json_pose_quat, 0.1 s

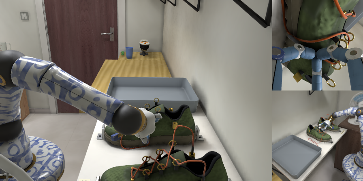R 570 61 1158, 12 85 -52, -8 53 84, 4, tips 0 -13 133, 7 3 134, -8 3 133. Base. Camera 642 -643 1567, -15 92 -37, 99 17 1
{"arm": {"position": [0.570, 0.061, 1.158], "rotation": [0.073, -0.006, 0.872, 0.485], "gripper": 0.004, "thumb": [0.000, -0.013, 0.133], "index": [0.007, 0.003, 0.134], "middle": [-0.008, 0.003, 0.133]}, "base": [0.000, 0.000, 0.000]}

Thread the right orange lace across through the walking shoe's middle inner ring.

{"arm": {"position": [0.570, 0.065, 1.157], "rotation": [0.072, -0.006, 0.872, 0.484], "gripper": 0.000, "thumb": [0.000, -0.009, 0.131], "index": [0.000, 0.000, 0.129], "middle": [-0.001, 0.001, 0.129]}}
